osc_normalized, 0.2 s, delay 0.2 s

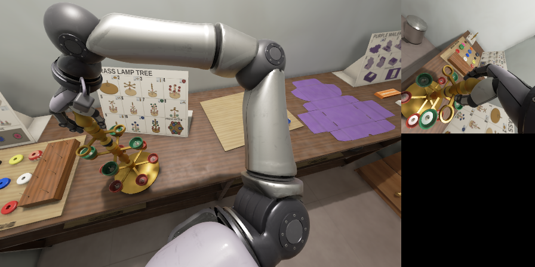R 424 84 307, 0 -1 -100, 40 92 -1, 37, tips 13 14 104, 20 64 105, 6 64 105, -8 34 55. Base. Head -31 54. Camera 114 -39 557, 51 -30 -81, -51 -86 0

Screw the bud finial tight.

[0.004, 0.002, -0.001, 0.004, -0.002, 0.435, 0.44, 0.001, 0.017, 0.000, 0.000, -0.021, 0.000, 0.000, -0.022, 0.000, 0.000, 0.000, 0.000, 0.000, 0.000, 0.000, 0.000, 0.000]
